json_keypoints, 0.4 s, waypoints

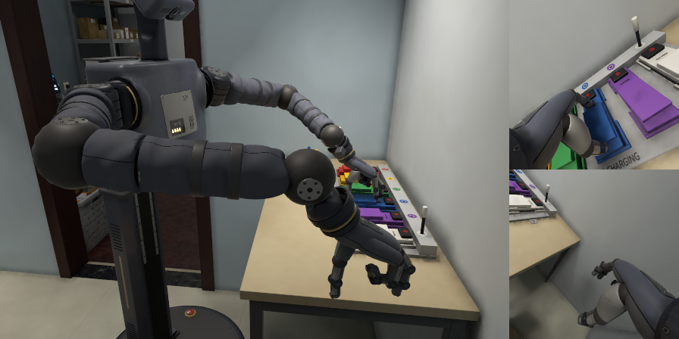R 667 -263 984, 0 0 -100, 82 57 0, 79, tips 15 0 125, 24 93 126, 6 94 126, -10 40 66, -21 39 60. L 548 340 868, 3 -4 -100, -95 -32 -1, 73, tips 14 -4 124, 23 -92 128, 6 -90 125, -10 -43 56, -22 -42 51. Base. Camera 730 -745 1346, -44 83 -34, 89 46 -1
{"right": {"points": [666.3, -262.3, 1103.9, 626.2, -291.1, 983.9, 707.4, -234.4, 984.0], "thumb": [15.1, -0.3, 124.6], "index": [23.8, 93.3, 125.7], "middle": [6.4, 94.2, 125.6], "ring": [-9.9, 40.0, 66.2], "little": [-21.4, 38.7, 59.8]}, "left": {"points": [544.6, 345.5, 987.6, 504.4, 325.3, 867.1, 592.1, 355.4, 868.5], "thumb": [13.7, -3.6, 124.1], "index": [23.2, -92.2, 127.9], "middle": [6.3, -90.4, 124.5], "ring": [-10.1, -43.3, 55.7], "little": [-21.9, -41.5, 51.3]}, "base": [0.0, 0.0, 0.000]}

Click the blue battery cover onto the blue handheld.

{"right": {"points": [670.6, -260.1, 1102.4, 629.9, -289.5, 982.6, 711.5, -232.4, 982.2], "index": [23.8, 93.5, 125.7], "middle": [6.3, 94.5, 125.5], "little": [-21.2, 38.7, 59.8]}, "left": {"points": [543.5, 346.1, 994.3, 498.4, 325.2, 874.2, 593.1, 357.5, 874.7], "thumb": [13.8, 1.6, 123.9], "index": [23.1, -92.9, 127.9], "middle": [6.2, -94.7, 125.1], "ring": [-10.2, -43.7, 55.5], "little": [-21.2, -40.6, 52.2]}, "base": [0.2, 0.0, -0.001]}
